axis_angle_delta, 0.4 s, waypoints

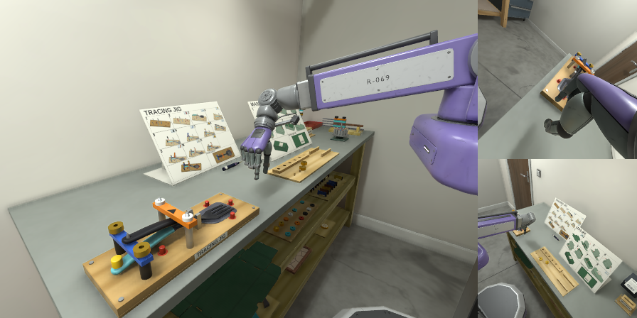R 518 65 95, -6 2 -100, 10 100 1, 23, tips 15 16 122, 15 73 123, 6 36 85, -8 31 77, -18 32 69. Base. Camera 283 664 358, 43 -84 -32, -89 -46 -1

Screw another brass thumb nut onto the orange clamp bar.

position: -1.2 -14.7 1.3; rotation: 0.01 0.20 -0.98 17.9; gripper: 1.9; thumb: 0.0 0.5 0.0; index: 0.0 0.0 0.0; middle: 0.0 0.1 0.3; ring: 0.0 0.0 0.0; little: 0.0 0.0 0.2
base: 0.0 0.0 0.0
